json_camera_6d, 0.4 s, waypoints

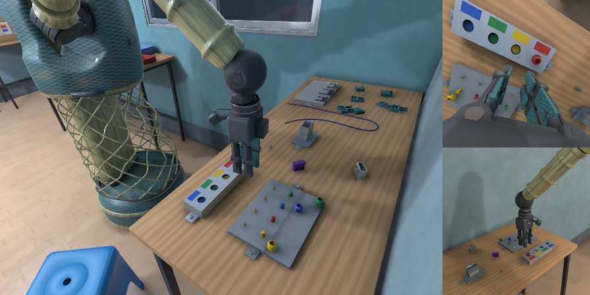R 63 40 618, 7 82 57, 48 -53 70, 28. Camera 465, -7 -82 -57
{"arm": {"position": [0.063, 0.040, 0.618], "rotation": [-0.876, -0.222, 0.428, 0.477, -0.532, 0.700], "gripper": 0.028}}

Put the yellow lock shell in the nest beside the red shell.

{"arm": {"position": [0.103, 0.127, 0.490], "rotation": [-0.936, -0.142, 0.322, 0.345, -0.553, 0.759], "gripper": 0.028}}
